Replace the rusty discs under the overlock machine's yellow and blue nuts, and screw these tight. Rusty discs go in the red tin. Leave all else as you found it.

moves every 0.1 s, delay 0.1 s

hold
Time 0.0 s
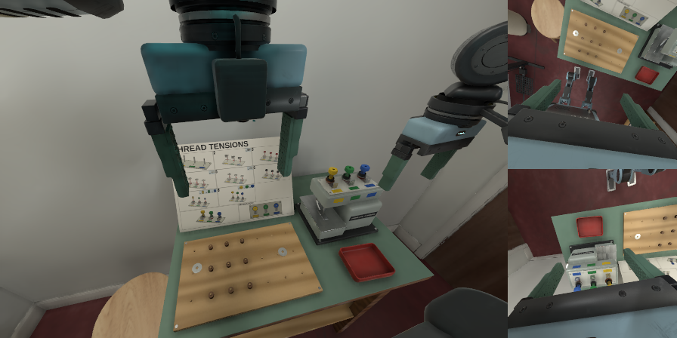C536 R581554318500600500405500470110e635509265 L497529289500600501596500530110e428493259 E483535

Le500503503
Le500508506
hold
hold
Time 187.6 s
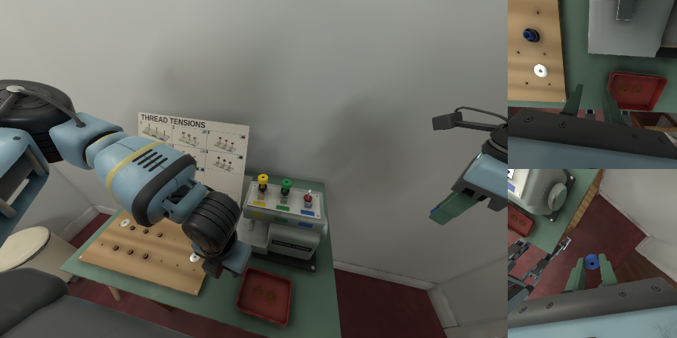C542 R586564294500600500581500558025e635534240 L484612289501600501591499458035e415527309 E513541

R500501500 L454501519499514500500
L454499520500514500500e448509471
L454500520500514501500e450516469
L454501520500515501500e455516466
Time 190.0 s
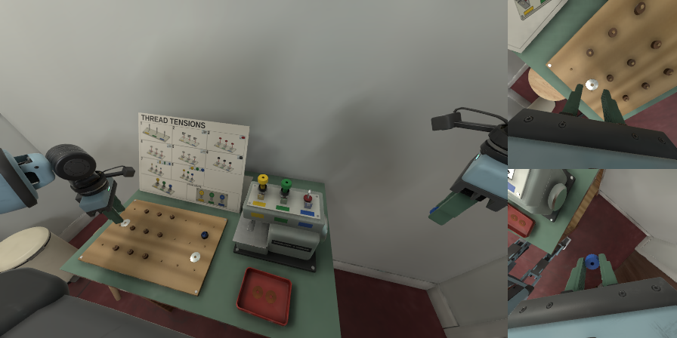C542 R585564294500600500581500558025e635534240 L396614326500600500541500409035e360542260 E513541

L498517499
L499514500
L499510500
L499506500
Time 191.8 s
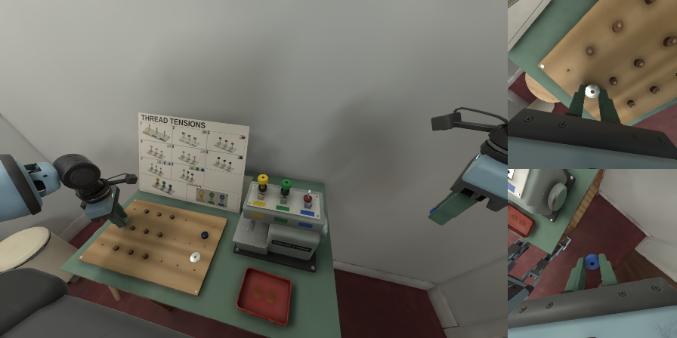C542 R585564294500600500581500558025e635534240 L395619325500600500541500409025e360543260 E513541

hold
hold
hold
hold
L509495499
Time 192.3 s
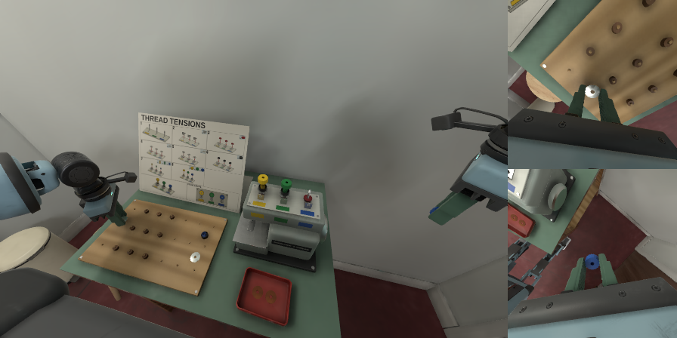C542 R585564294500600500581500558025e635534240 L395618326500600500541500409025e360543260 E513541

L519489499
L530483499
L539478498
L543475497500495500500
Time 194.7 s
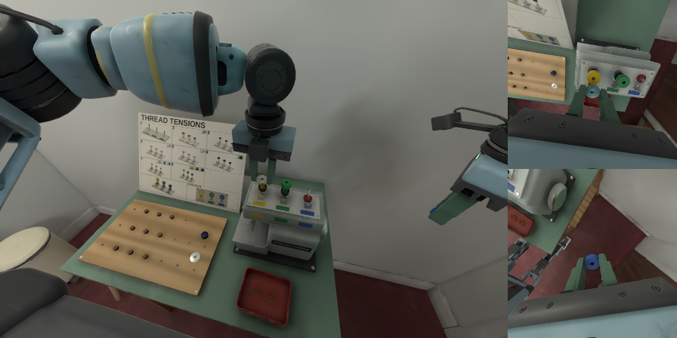C542 R585564294500600500581500558025e635534240 L509566319500600500596500472025e431508306 E513541

L551500497501496500500
L546500498
L538501498
L524505499e524504496
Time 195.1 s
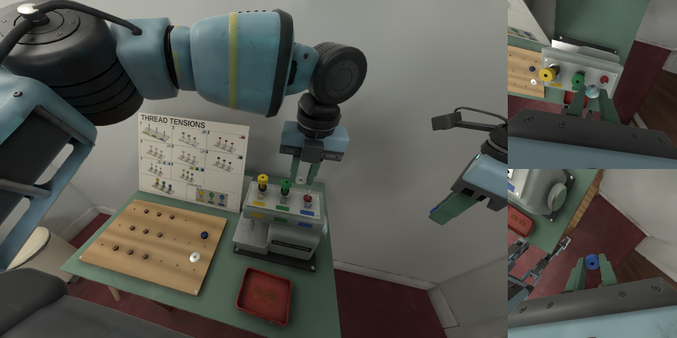C542 R585564294500600500581500558025e634534240 L531566318499600500597501477025e453508305 E513541

L512509500e512503498
L505511500500500499500e504505501
L501512500e500505502
L499507500
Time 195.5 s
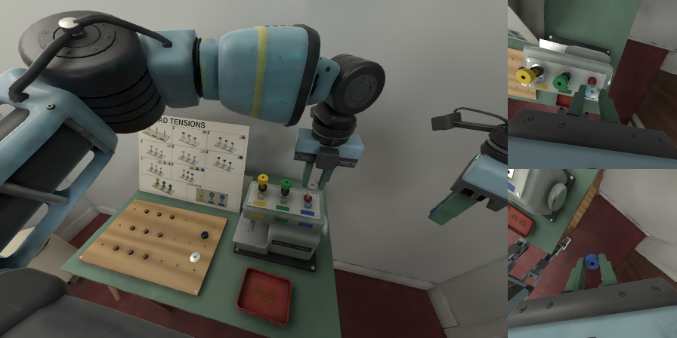C542 R585564294500600500581500558025e635534240 L536570318500600500597500477025e460510304 E513541

hold
hold
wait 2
L500502500
L500505500
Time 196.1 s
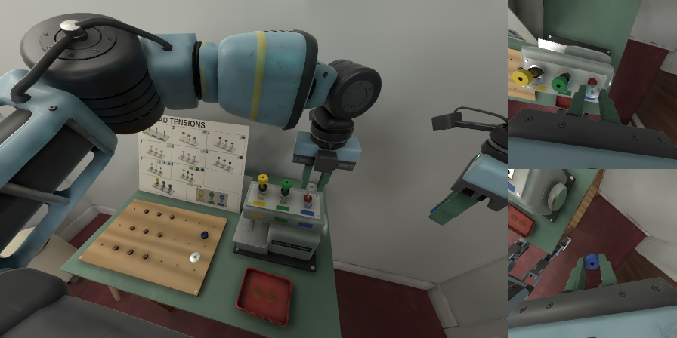C542 R585564294500600500581500558025e635534240 L536571318500600500597500477025e460510304 E513541

L500506500
L500506500
L500507500
L500509500
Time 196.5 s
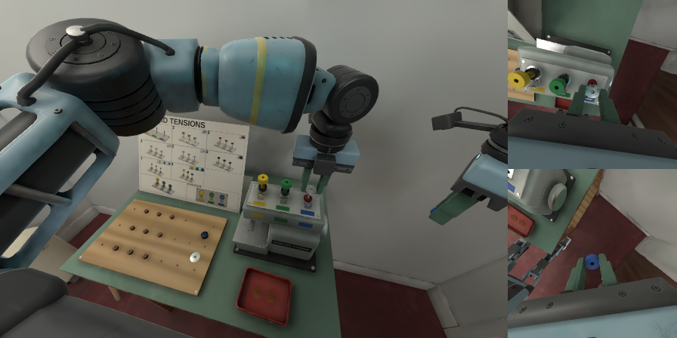C542 R585564294500600500581500558025e635534240 L536573318500600500597500477025e460512305 E513541

L500512500
L500513500
L500511500
L500507500
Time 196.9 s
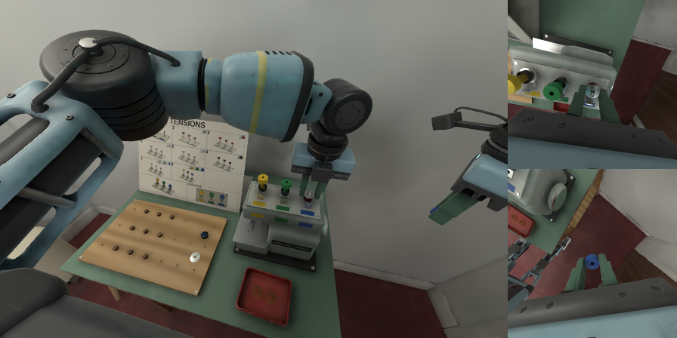C542 R585564294500600500581500558025e634534240 L536578318500600500597500477025e460514305 E513541

L500504500
hold
hold
hold
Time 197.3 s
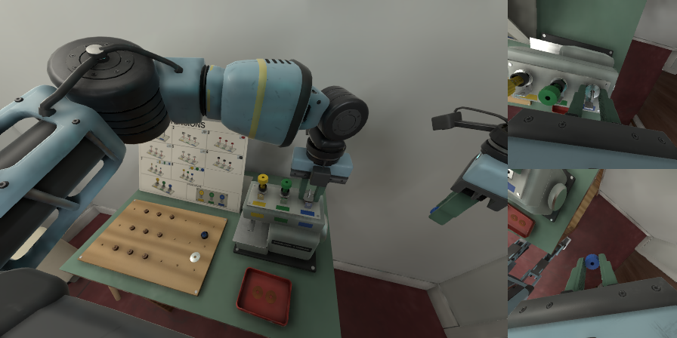C542 R585564294500600500581500558025e635534240 L536580318500600500597500477025e460515306 E513541

hold
L500500500500500500510
L500500500500500500509
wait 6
L500490500
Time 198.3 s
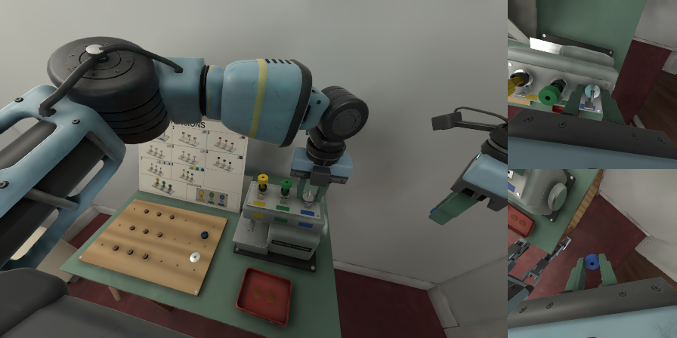C542 R585564294500600500581500558025e635534240 L536580318500600500597500477034e460515306 E513541

L499479500500500500503
L498473499e498485495
L494473498e495483495
L481479495
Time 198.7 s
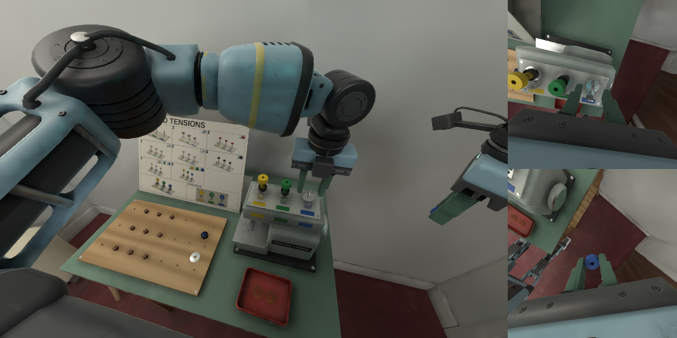C542 R585564294500600500581500558025e635534240 L535573318500600500597500477037e459511305 E513541

L466488492
L455495490
L450498488e451492501
L448500487499500501500e449492497
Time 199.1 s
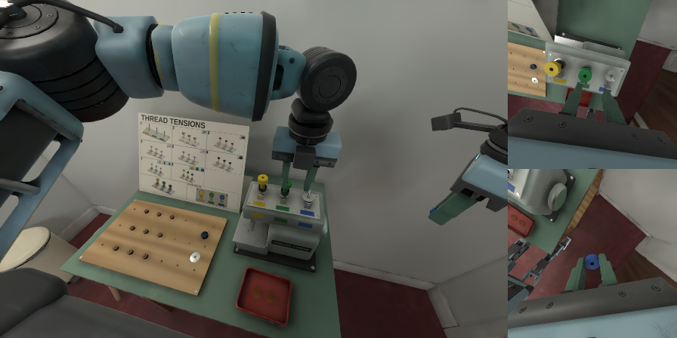C542 R585564294500600500581500558025e635534240 L522567314501600501597500477037e445506305 E513541

L448500487
L448502487
L448505487
L449512487e450506489
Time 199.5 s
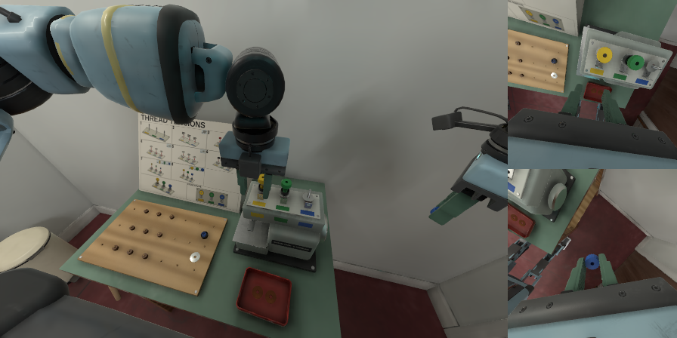C542 R585564294500600501581500558025e634534240 L499567309500600501597500477037e423505303 E513541

L452519488
L457527489
L462535490
L470542492
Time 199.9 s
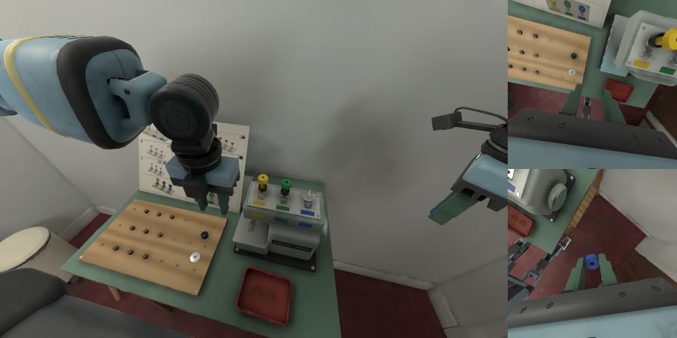C542 R585564294500600501581500558025e635534240 L479575303500600501597500477037e402510299 E513541

L476546493e480522497
L480549495e485522499
L483549496e490525501
L485549496e492526502
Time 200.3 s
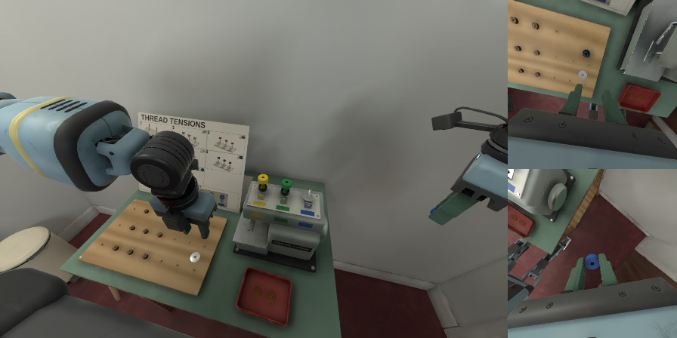C542 R585564294500600500581500558025e635534240 L467595301500600500597500477037e393520297 E513541

L487545496e495524502
L490534497e496518501
L494524498e498512501
L497518499
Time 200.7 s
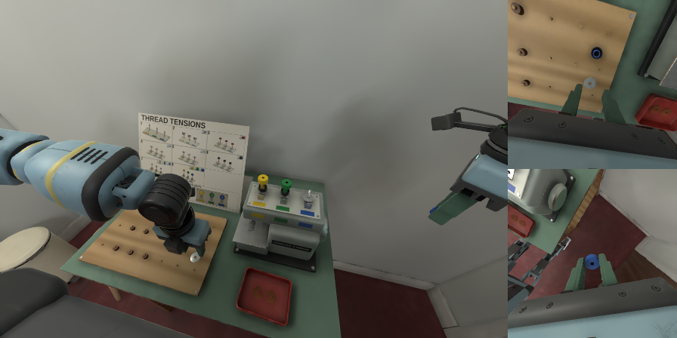C542 R585564294500600500581500558025e635534240 L462614299500600500597500477037e390531298 E513541

L499514500
L499512500
L500512500
L500507500
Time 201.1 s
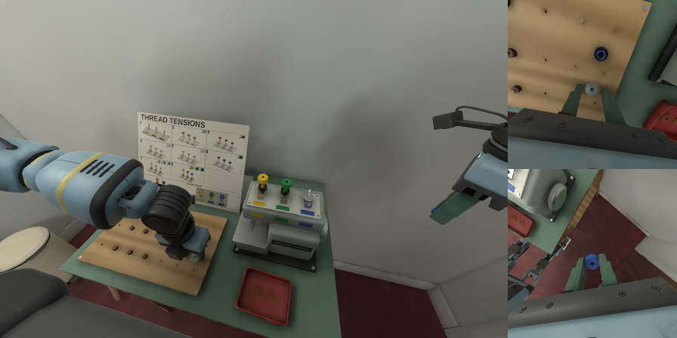C542 R585564294500600500581500558025e634533240 L461621299500600500597500477037e390534298 E513541

L500502500
hold
hold
hold
L500501500500500500485
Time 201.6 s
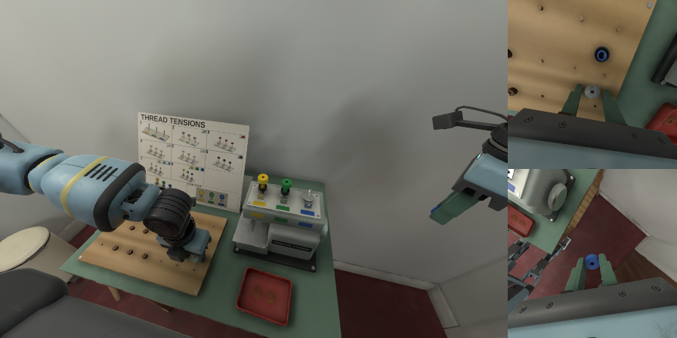C542 R585564294500600500581500558025e634533240 L461622299500600501597500477037e391535299 E513541

hold
hold
hold
L500498500
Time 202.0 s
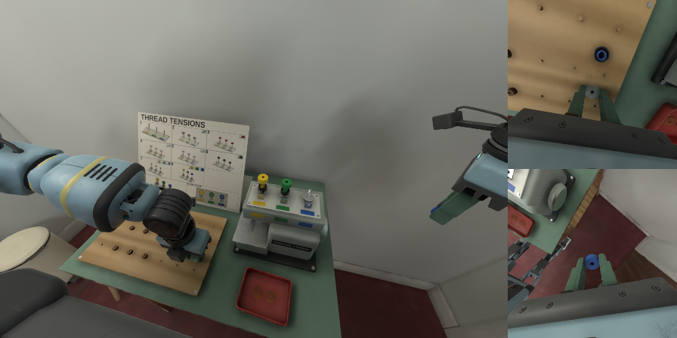C542 R585564294500600500581500558025e634533240 L461622299500600501597500477025e391535299 E513541

L500494500
L500491500
L500490500
L500492500
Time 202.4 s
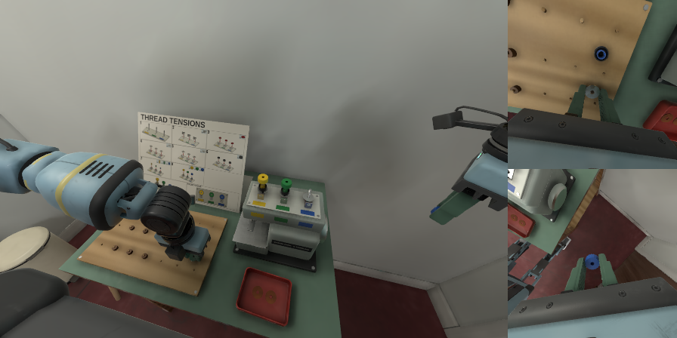C542 R585564294500600500581500558025e634533240 L461620299500600501597500477025e390534298 E513541

L500496500
hold
hold
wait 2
L505493502
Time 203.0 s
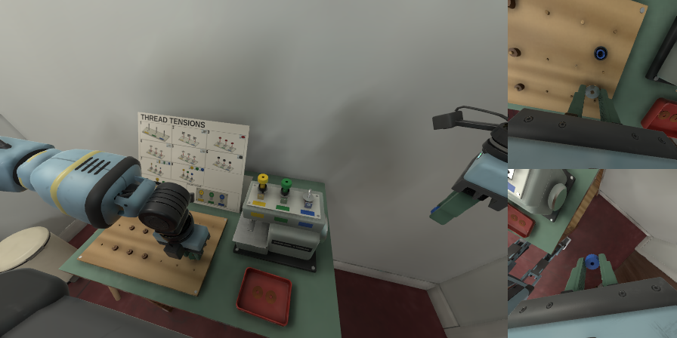C542 R585564294500600500581500558025e634533240 L461618299500600501597500477025e390533298 E513541

L512484504
L519474505e516482507
L525466506e519476508
L528462508
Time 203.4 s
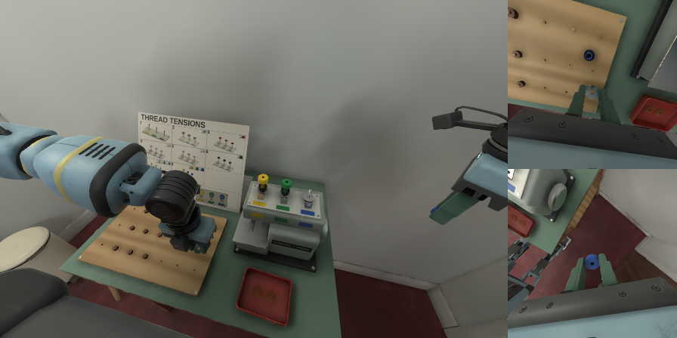C542 R585564294500600500581500558025e635534240 L467609300500600501597500477025e393529300 E513541

L529461508
L529460508
L529460507
L529461507e526478503
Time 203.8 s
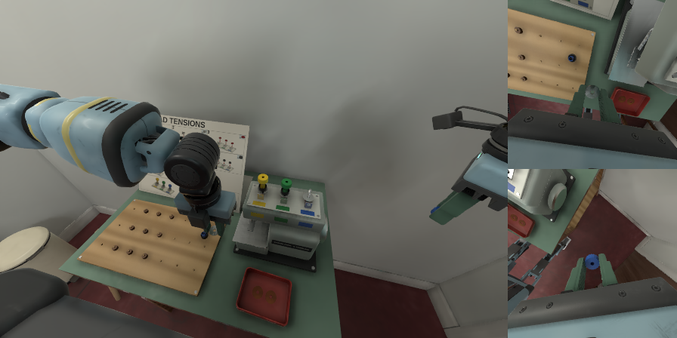C542 R585564294500600500581500558025e634533240 L480592304500600501597500477025e403519303 E513541

L529462508e526476501
L532463509
L535467509
L539472510
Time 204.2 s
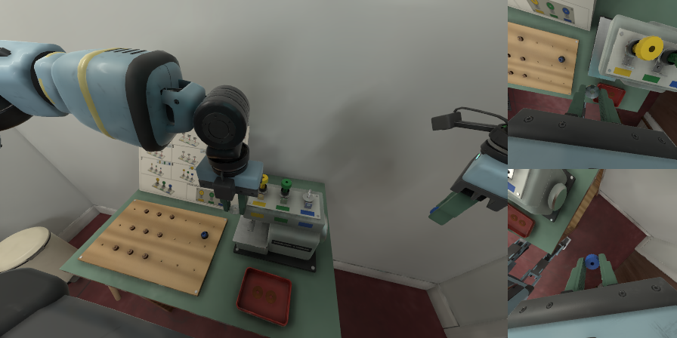C542 R585564294500600500581500558025e635534240 L493575307500600500597500477025e415510304 E513541

L542478511
L546485512
L547492512e547497501
L547497512e547500499
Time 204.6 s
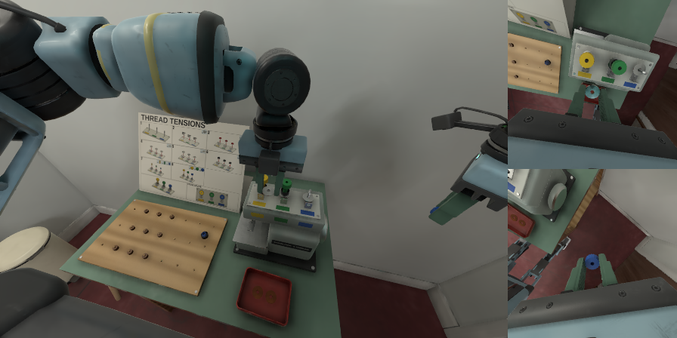C542 R585564294500600500581500558025e635534240 L512567312499600500597500477025e433507306 E513541

L547499512e547504497
L541501511
L533502509
L521505506
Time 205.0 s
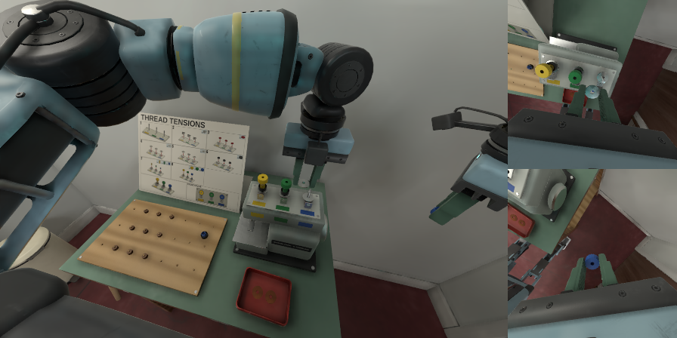C542 R585564294500600500581500558025e634534240 L531566317499600500597500477025e454508305 E513541

L510509503
L503512502
L501511501
L500507500
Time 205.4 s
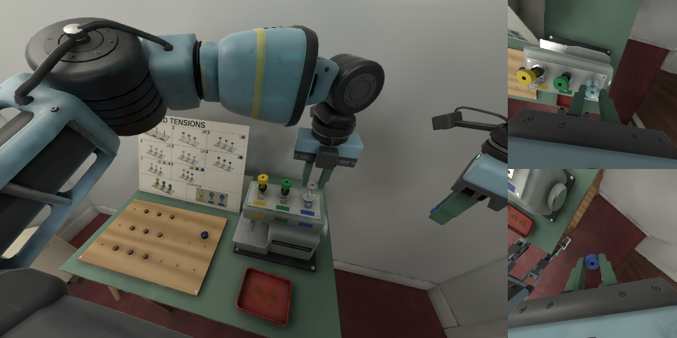C542 R585564294500600500581500558025e635534240 L536570318500600500597500477025e460511304 E513541

hold
hold
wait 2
L500502500
L500505500
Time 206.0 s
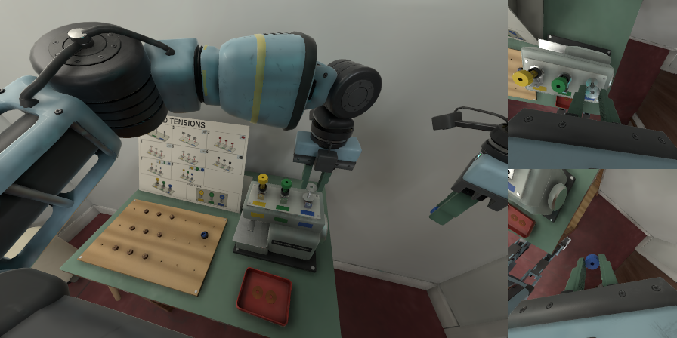C542 R585564294500600500581500558025e635534240 L536571318500600500597500477025e460512305 E513541

L500506500
L500505500
L500506500
L500508500
